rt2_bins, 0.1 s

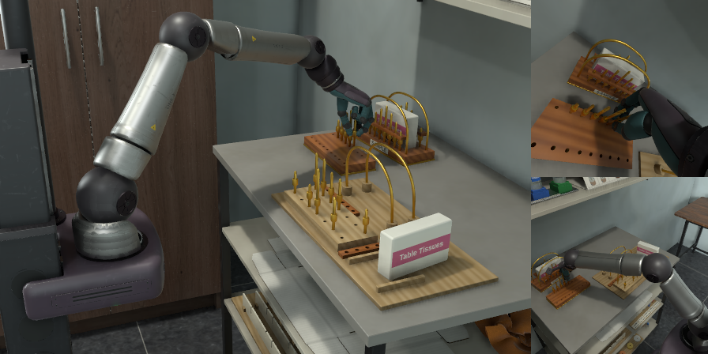R 693 230 74, 2 -4 -100, 98 -17 3, 3, tips 15 39 125, 24 54 125, 6 59 125, -10 43 56, -22 42 51. Base. Camera -50 -1226 668, 30 86 -41, 94 -33 0

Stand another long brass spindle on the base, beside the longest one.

0 128 128 125 128 128 128 255 128 128 128 128 128 128 128 128 128 128 128 128 128 128 128 128 128 128
